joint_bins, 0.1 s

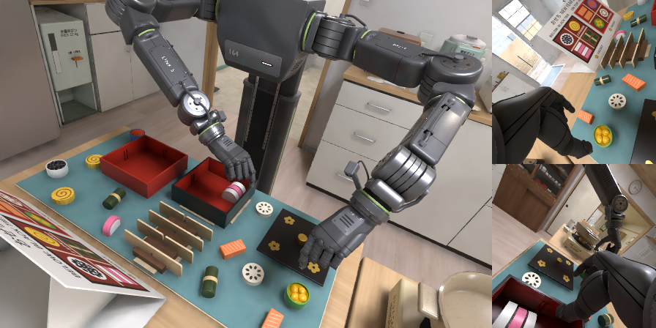R joints 94 5 -125 92 24 1 74, 428 172 840, -3 32 -95, 14 94 31, 35, tips 12 7 105, 12 72 105, 5 37 63, -8 34 56, -18 33 50. L joints 97 70 -116 83 113 -37 -29, 557 402 871, 0 0 -100, -87 50 0, 36, tips 12 -6 105, 12 -72 106, 5 -37 63, -8 -34 55, -18 -33 50. Torso joints 677. Base. Camera 927 381 1281, -75 -31 -59, -48 86 17

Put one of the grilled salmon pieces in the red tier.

132 110 118 112 158 123 119 113 128 128 128 128 128 128 128 128 128 128 128 128 128 128 128 128 128 128 128 127 128 129 114 128 128 128 128 128 128 128 128 128 128 128 128 128 128 128 128 128 128 128
